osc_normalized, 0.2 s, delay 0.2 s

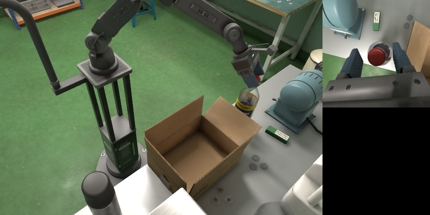R 556 316 1045, 58 23 -78, 37 -93 0, 61. Camera 867 -368 1621, -52 43 -74, 63 78 0

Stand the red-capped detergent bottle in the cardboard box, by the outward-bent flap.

[0.015, 0.003, -0.034, 0.000, 0.000, 0.000, -0.30]
